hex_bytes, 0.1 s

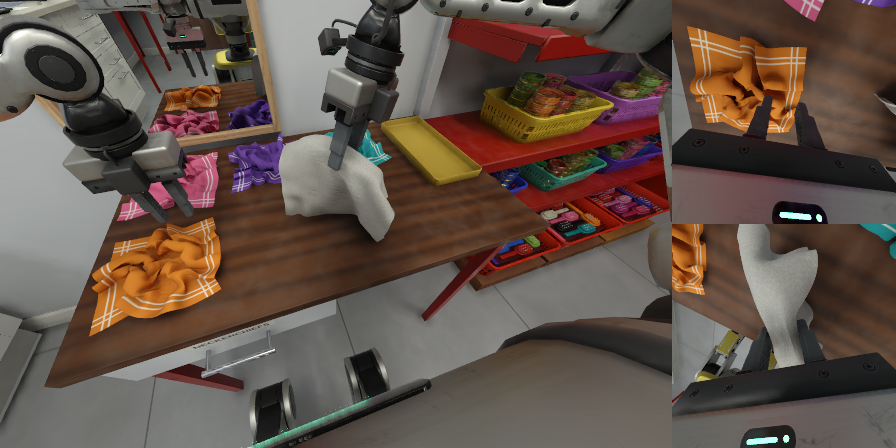R 12 213 320, -24 97 -8, 57 21 79, 35. L -271 273 256, 0 100 0, 95 0 32, 31. Base. Head -17 50. Camera 1100, 0 77 64, 100 0 0

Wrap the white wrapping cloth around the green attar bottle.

7E681C7D487C8408B3BB6800800800800800800B88800800800800800
